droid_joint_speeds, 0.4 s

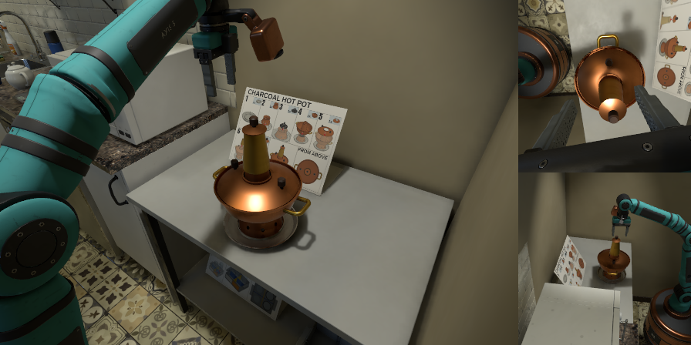R joints -24 8 62 0 110 92, 631 254 431, 0 0 -100, 93 38 0, 76. Base. Camera 257 -333 666, 51 63 -58, 76 -65 -5

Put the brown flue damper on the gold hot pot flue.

done
